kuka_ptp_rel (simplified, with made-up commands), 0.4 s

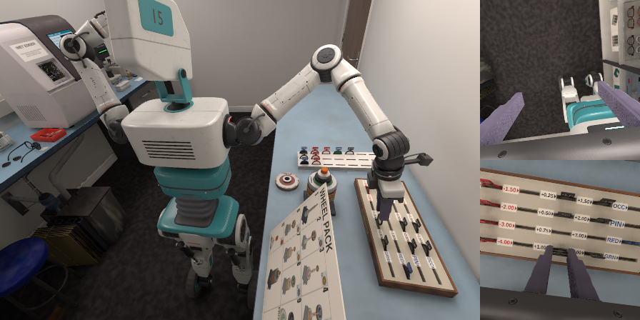R joints 144 45 69 107 71 56 113, -63 -668 94, 0 -19 -98, -100 1 0, 25. L joints 161 28 -118 84 149 -109 50, 335 163 433, 0 0 -100, 0 -100 0, 128. Torso joints 389. Base. Camera -566 -377 700, 75 22 -62, 20 -97 -11

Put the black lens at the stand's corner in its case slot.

R: PTP_REL {A1 0.00, A2 0.40, A3 1.09, A4 0.54, A5 0.83, A6 -1.23, A7 -0.66}
R: GRIP(0.0)
